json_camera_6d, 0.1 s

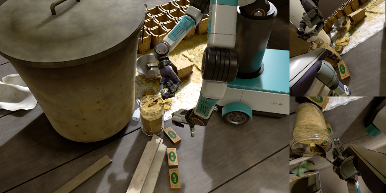R 87 -2 1320, -29 71 -64, 70 61 36, 0, tips 16 41 121, 24 53 121, 7 55 122, -8 29 64, -17 31 56. L 176 134 1361, 4 69 73, 61 56 -57, 93, tips 15 10 122, 24 -103 119, 7 -105 122, -9 -31 78, -18 -32 70. Camera 1204, -4 -69 -72
{"right": {"position": [0.087, -0.002, 1.320], "rotation": [-0.649, 0.349, 0.676, 0.704, 0.613, 0.359], "gripper": 0.000, "thumb": [0.016, 0.041, 0.121], "index": [0.024, 0.053, 0.121], "middle": [0.007, 0.055, 0.122], "ring": [-0.008, 0.029, 0.064], "little": [-0.017, 0.031, 0.056]}, "left": {"position": [0.176, 0.134, 1.361], "rotation": [0.794, -0.463, 0.393, 0.606, 0.560, -0.565], "gripper": 0.093, "thumb": [0.015, 0.010, 0.122], "index": [0.024, -0.103, 0.119], "middle": [0.007, -0.105, 0.122], "ring": [-0.009, -0.031, 0.078], "little": [-0.018, -0.032, 0.070]}}

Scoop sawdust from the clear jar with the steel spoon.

{"right": {"position": [0.078, -0.004, 1.320], "rotation": [-0.534, 0.427, 0.730, 0.778, 0.587, 0.226], "gripper": 0.000, "thumb": [0.016, 0.051, 0.117], "index": [0.022, 0.047, 0.118], "middle": [0.006, 0.051, 0.120], "ring": [-0.008, 0.029, 0.063], "little": [-0.017, 0.031, 0.057]}, "left": {"position": [0.176, 0.134, 1.361], "rotation": [0.794, -0.463, 0.393, 0.606, 0.560, -0.565], "gripper": 0.093, "thumb": [0.015, 0.010, 0.122], "index": [0.024, -0.104, 0.119], "middle": [0.007, -0.105, 0.123], "ring": [-0.009, -0.031, 0.077], "little": [-0.018, -0.032, 0.070]}}
